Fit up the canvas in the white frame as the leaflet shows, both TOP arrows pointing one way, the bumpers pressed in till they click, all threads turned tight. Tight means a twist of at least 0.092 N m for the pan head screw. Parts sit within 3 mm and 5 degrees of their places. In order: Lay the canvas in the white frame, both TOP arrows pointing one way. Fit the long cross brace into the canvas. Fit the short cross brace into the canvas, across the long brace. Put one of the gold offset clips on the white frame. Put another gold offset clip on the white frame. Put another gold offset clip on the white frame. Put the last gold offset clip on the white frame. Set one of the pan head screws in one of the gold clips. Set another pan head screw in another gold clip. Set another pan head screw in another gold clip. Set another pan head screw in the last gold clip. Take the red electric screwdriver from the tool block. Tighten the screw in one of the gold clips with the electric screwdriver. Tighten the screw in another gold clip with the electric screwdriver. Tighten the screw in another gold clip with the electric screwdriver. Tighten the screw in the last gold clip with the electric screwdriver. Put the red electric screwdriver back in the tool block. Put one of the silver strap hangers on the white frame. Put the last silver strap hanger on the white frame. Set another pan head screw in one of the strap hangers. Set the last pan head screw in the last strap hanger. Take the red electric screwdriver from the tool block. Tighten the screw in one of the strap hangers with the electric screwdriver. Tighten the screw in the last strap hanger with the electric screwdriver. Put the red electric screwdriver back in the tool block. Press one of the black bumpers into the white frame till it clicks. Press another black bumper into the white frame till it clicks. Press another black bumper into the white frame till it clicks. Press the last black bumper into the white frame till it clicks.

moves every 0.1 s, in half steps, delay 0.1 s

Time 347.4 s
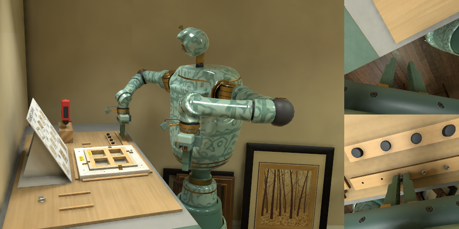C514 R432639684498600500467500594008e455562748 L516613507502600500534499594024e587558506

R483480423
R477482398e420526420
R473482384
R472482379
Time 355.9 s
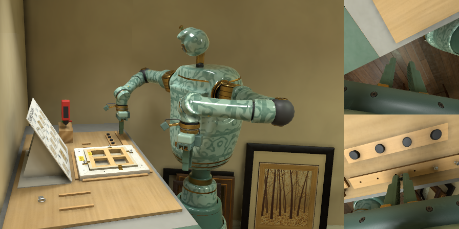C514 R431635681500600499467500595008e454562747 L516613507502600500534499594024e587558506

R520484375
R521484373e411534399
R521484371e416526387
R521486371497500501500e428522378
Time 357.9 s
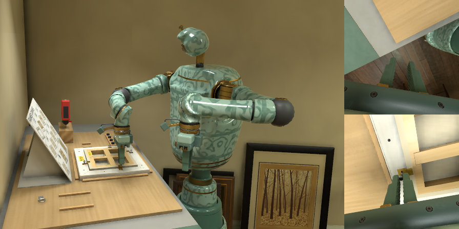C514 R448634569502600496468504595008e437577641 L516613507502600500534499594024e587558506

hold
R499504502
R497510501
R497512501
R500512500
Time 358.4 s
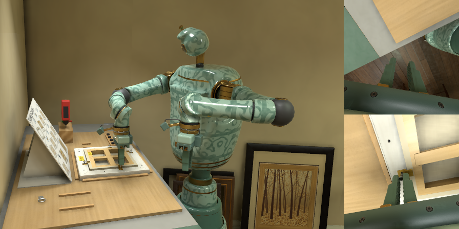C514 R448635569502600496468504595008e437577642 L516613507502600500534499594024e587558506

R502512501
R502510501
R502510501
hold
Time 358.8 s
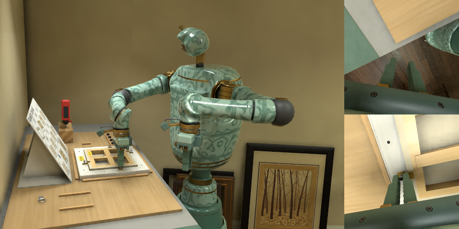C514 R448637568502600496468505595008e437578641 L516613507502600500534499594024e587558506

hold
R502506501
R502502501
R503498502
R503494502
R502496501
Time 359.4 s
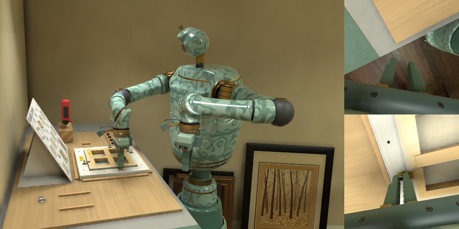C514 R448637568502600496468504595008e437578641 L516613507502600500534499594024e587558506

R502502501
R502508501
R500510500
hold
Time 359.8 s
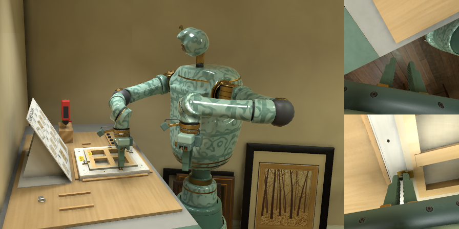C514 R448637569502600496468504595008e437578641 L516613507502600500534499594024e587558506

hold
hold
R502500501500500500516
hold
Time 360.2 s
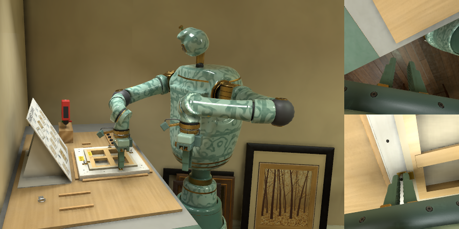C514 R448638568502600496468504595008e437579641 L516613507502600500534499594024e587558506

hold
hold
R499492502
R499478502
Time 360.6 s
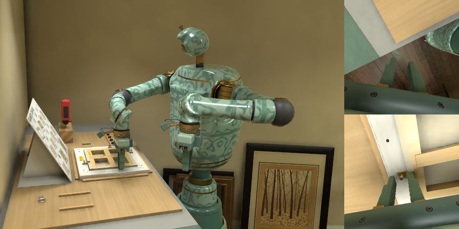C514 R448638569502600496468504595024e437579641 L516613507502600500534499594024e587558506

R496468507
R488464516
R468464535500510500540
R447462559500528500540
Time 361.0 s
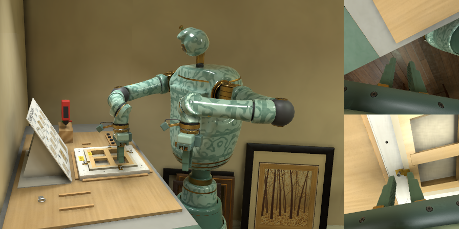C514 R445631572502600496470505595033e434574645 L516613507502600500534499594024e587558506

R428458578500540500533
R418456591500542500500
R417456593503542499500
R416454595503542499500e473482593
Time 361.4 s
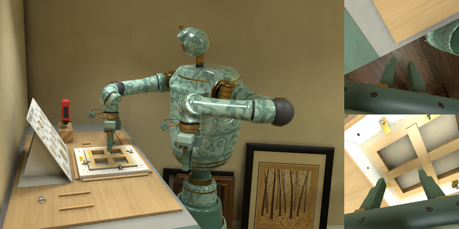C514 R431623588500600495495505600066e427571659 L515613507502600500534499594024e587558506

R417454593503542499500
R415456596503542499500
R415456596503542499500
R416454595503542499500
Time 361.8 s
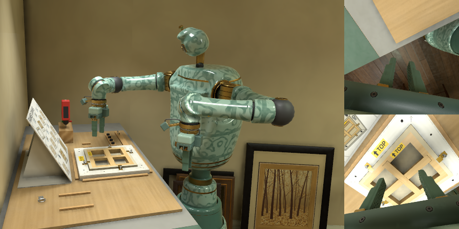C514 R414613608500600496526504597066e422567678 L516613507502600500534499594024e587558506

R416454592503540499500
R415454594503542499500
R415454596503542499500
R415454596503542499500
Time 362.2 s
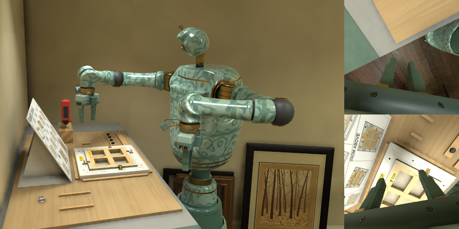C514 R397604628500600497553503585066e422561694 L516613507502600500534499594024e587558506

R416454595502540501500
R417454593502540501500
R418456591502540501500
R421458586502540501500
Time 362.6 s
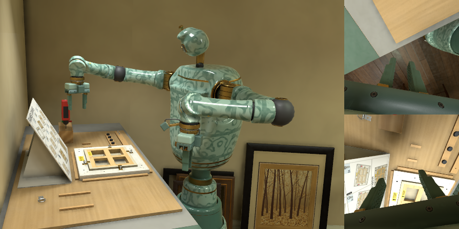C514 R380594648499600497576502565066e424555703 L516613507502600500534499594024e587558506

R427460580502536501500
R440466567502532501500
R450472557502530501500
R454476550502528501500
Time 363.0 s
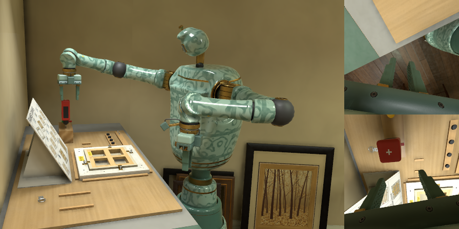C514 R366586664500600497590502544066e425549703 L516613507502600500534499594024e587558506

R462486540502520501500
R473498530
R482504519502502501500
hold
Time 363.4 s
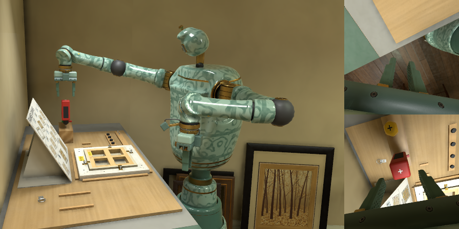C514 R358585672500600498594501533066e424546698 L516613507502600500534499594024e587558506

hold
hold
hold
R502534501500498500500
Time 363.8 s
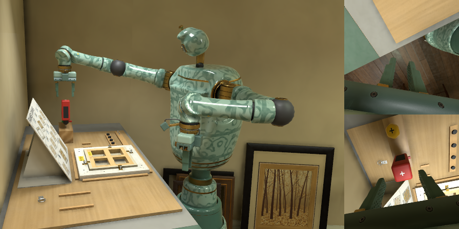C514 R358585672499600498594501533066e424546698 L516613507502600500534499594024e587558506

R501570503
R501590503500498500500
R502586501
R502570501
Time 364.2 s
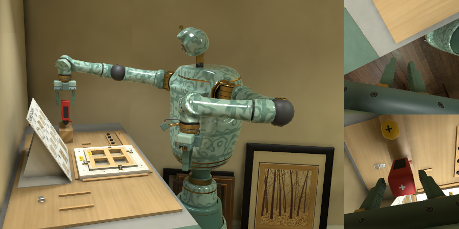C514 R358601673499600499594501534066e424555702 L515613507502600500534499594024e587558506

R503552499
R500528500
R500508500500500500460
R500498500500500500460
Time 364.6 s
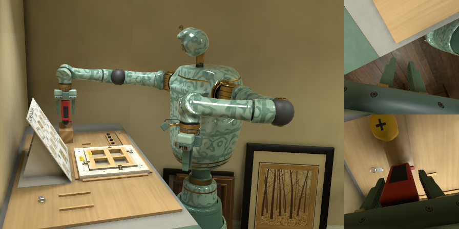C514 R358608672499600499594501534066e424559702 L515613507502600500534499594024e587558506

R502498501500500500460
R502498501500500500490
R502494501500500500490
R500466500500500500490
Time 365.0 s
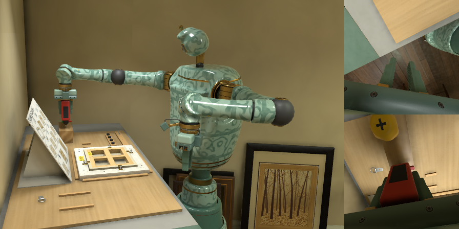C514 R358608672499600499594501534042e424559702 L515613507502600500534499594024e587558506

R500432500
R503416499
R504416498
R510432492
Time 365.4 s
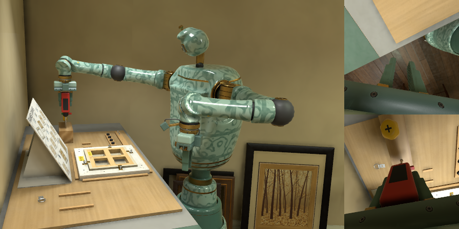C514 R358596672499600498594501534042e424553701 L516613507502600500534499594024e587558506

R517450482
R539472458
R560486433
R578498416
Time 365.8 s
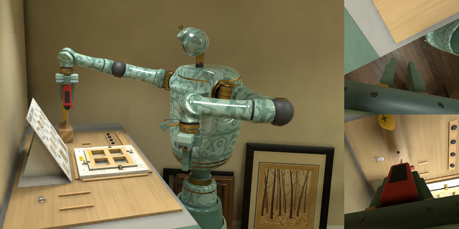C514 R364587666499600499594501534042e424548701 L515613507502600500534499594024e587558506

R585502406e498520499
R590504402
R591506401
R591506401
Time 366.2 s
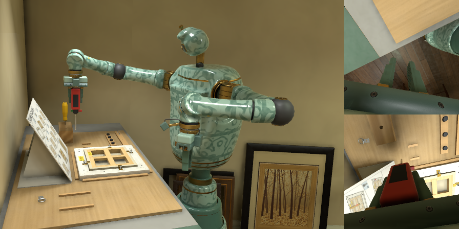C514 R381588646499600499594501534042e424551702 L515613507502600500534499594024e587558506

R591506401
R591504401
R590506402
R590504400
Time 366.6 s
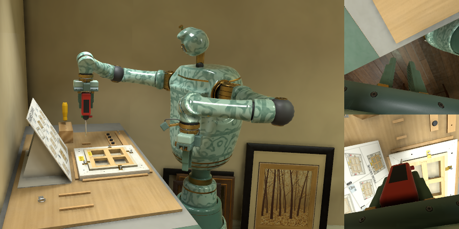C514 R399589625499600499594501534042e422554692 L515613507502600500534499594024e587558506

R590506400e501502424
R590506402
R590504402
R588504403
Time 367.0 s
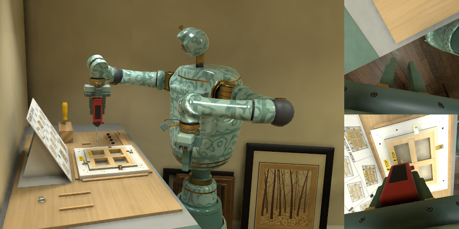C514 R419591602500600500594500534042e423555671 L515613507502600500534499594024e587558506

R590506402
R589506404
R589504404e541496403
R582506409e546494411
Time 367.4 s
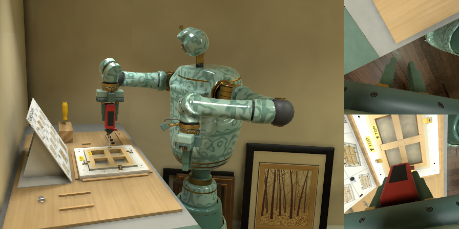C514 R437593581500600500594500534042e429555650 L515613507502600500534499594024e587558506

R573506420
R551512444
R530516469
R512510488
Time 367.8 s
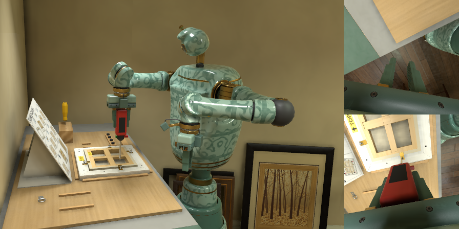C514 R448595569500600500594500534042e436555639 L516613507502600500534499594024e587558506

hold
R500498500
hold
R500500500
R501510503
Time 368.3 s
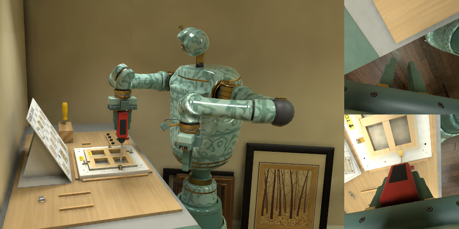C514 R449596568500600499594500534042e437557637 L516613507502600500534499594024e587558506

R499520506
R499520506
R500510504
R502502501
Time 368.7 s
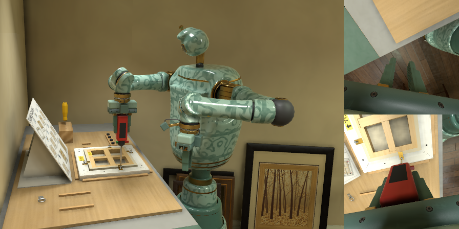C514 R448600569500600499594500534042e436559638 L515613507502600500534499594024e587558506

hold
R500498500
hold
hold
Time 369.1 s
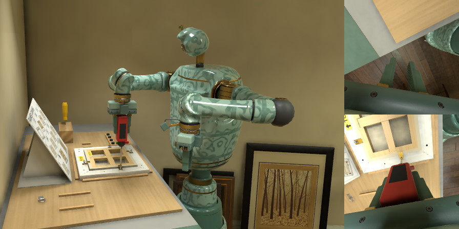C514 R448600568500600499594500534042e437560638 L516613507502600500534499594024e587558506

R502502501
R502508501
R502512501
R502514501
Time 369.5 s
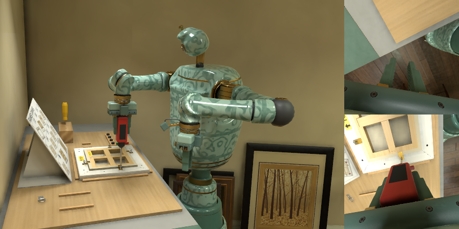C514 R448601569500600499594500534042e437560638 L516613507502600500534499594024e587558506

hold
R500516500
hold
R499516502
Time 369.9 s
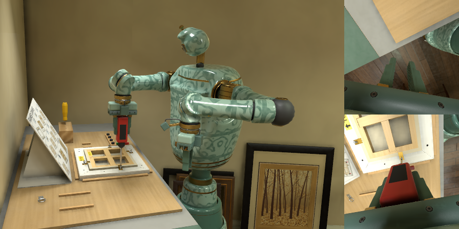C514 R448601569500600499594500534042e437560638 L516613507502600500534499594024e587558506

R499516502498500499500
R500516500
R500516500
R500516500
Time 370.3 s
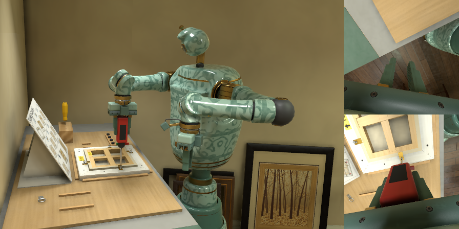C514 R448602569500600499594501534042e436561638 L516613507502600500534499594024e587558506

R500516500
hold
hold
R500516500
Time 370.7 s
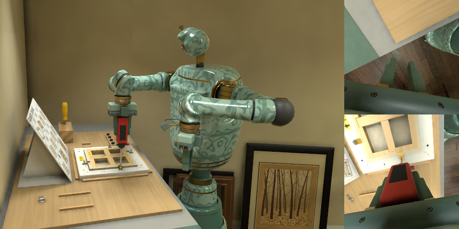C514 R448602569500600499594501534042e436561638 L516613507502600500534499594024e587558506

hold
R500516500
hold
hold
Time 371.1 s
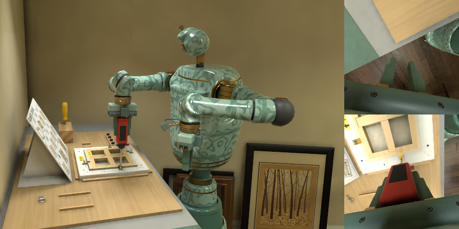C514 R448603569500600499594501534042e436561639 L516613507502600500534499594024e587558506

R500516500
hold
R500516500
hold
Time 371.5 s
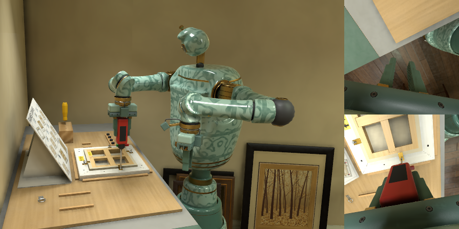C514 R448603569500600499594501534042e436562639 L516613507502600500534499594024e587558506

hold
R500516500
hold
R500516500
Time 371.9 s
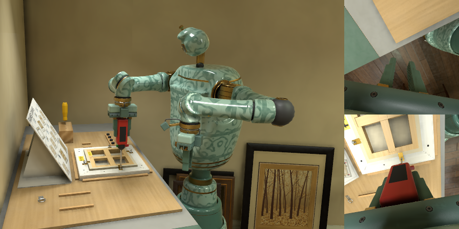C514 R448604569500600499594501534042e436562639 L516613507502600500534499594024e587558506

hold
R500516500
R500518500
hold
hold
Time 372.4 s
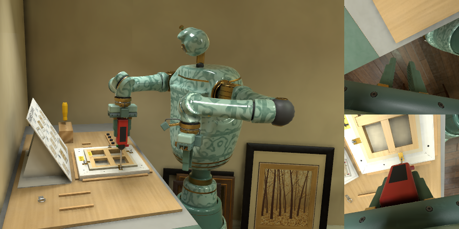C514 R448604569499600499594501535042e436562639 L516613507502600500534499594024e587558506

hold
hold
hold
hold
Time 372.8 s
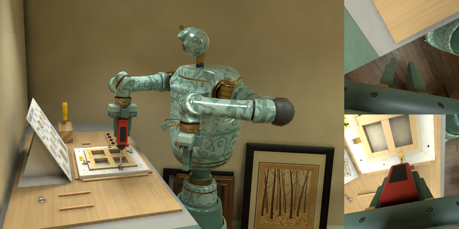C514 R448604569499600499594501535042e436562639 L516613507502600500534499594024e587558506

R498514499499500497500
R498510499501496498500
R500504500501494498500
R500500500
R502494501
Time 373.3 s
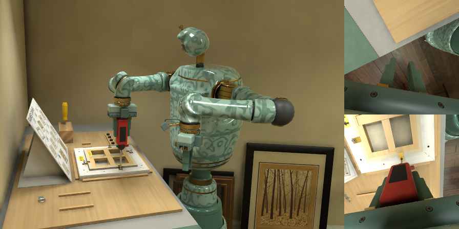C514 R448604569500600499593500537042e436562638 L516613507502600500534499594024e587558506

R502488501498498499500
R502488501
hold
hold
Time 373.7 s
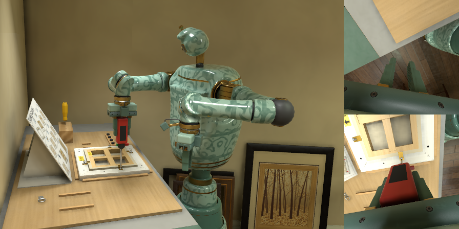C514 R448603569501600499592500539042e436561639 L516613507502600500534499594024e587558506

R489482503
R474468505
R443466513500502500500
R414474519502504501500
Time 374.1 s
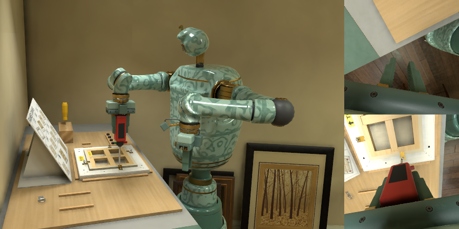C514 R446599569501600498592500539042e436559639 L516613507502600500534499594024e587558506

R388480524502506501500
R378482526
R386486523499504502500
R399490522499506502500
